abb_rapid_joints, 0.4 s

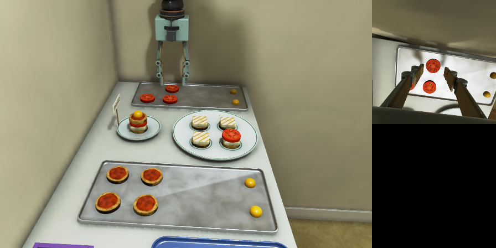R joints 46 56 71 0 54 43, 700 -686 56, -2 2 -100, -100 -3 2, 72. Torso joints 150. Camera 621 340 521, 2 -83 -55, -100 -4 3
MoveAbsJ [45.7,56.2,70.8,0.1,54.5,42.8], vmax, fine, tool0;
g_MoveTo 72.3;
Set_torso [149.6];

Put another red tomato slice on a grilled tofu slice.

MoveAbsJ [45.7,56.6,70.8,-0.1,52.6,43.0], vmax, fine, tool0;
